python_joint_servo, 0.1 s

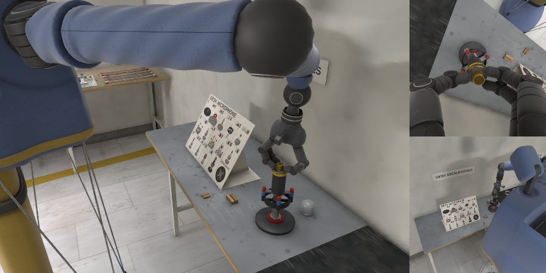R joints 103 69 -119 108 -70 5 22, 638 -503 225, -4 11 -99, -27 96 11, 22, tips 0 -25 158, 15 20 160, -15 20 160. Torso joints 874. Base. Camera -54 -1106 797, 50 74 -45, 82 -57 -3
arm.servo_j([1.804, 1.206, -2.083, 1.888, -1.228, 0.089, 0.385])
arm.gripper.move(0.022)
arm.move_thumb(0.000, -0.025, 0.158)
arm.move_index(0.015, 0.020, 0.160)
arm.move_middle(-0.015, 0.020, 0.160)
torso.move(0.874)
base.move(0.000, 0.000, 0.000)

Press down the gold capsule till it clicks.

arm.gripper.move(0.024)
arm.move_thumb(0.000, -0.026, 0.158)
